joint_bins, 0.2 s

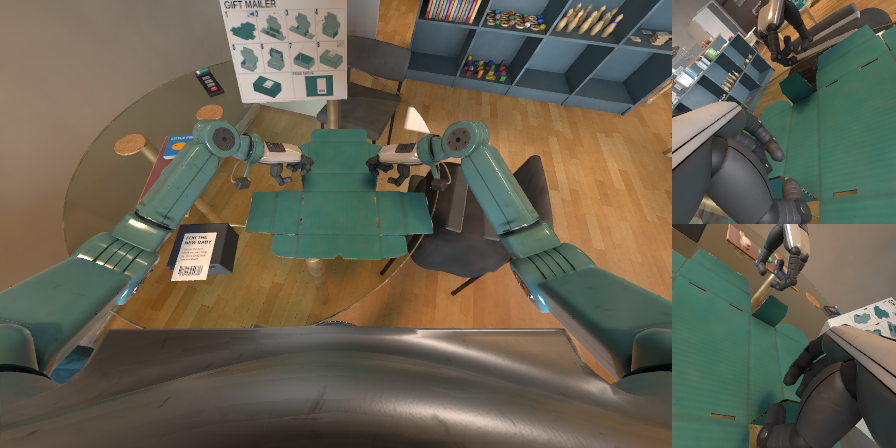R joints 40 25 -28 91 62 -70 -36, 541 -127 83, 8 13 -99, 47 87 15, 14, tips 17 27 106, 17 67 108, 6 43 74. L joints 43 26 -35 89 63 -66 -34, 543 107 83, 7 -13 -99, -45 88 -15, 13, tips 18 -27 106, 17 -67 107, 6 -43 74. Torso joints 279. Base. Head 0 62. Camera 144 0 564, 47 0 -88, 0 -100 0

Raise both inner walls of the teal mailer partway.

118 148 139 132 156 120 100 36 128 128 128 128 128 128 128 128 128 118 149 138 134 156 120 99 34 128 128 128 128 128 128 128 128 128 128 128 128 128 128 128
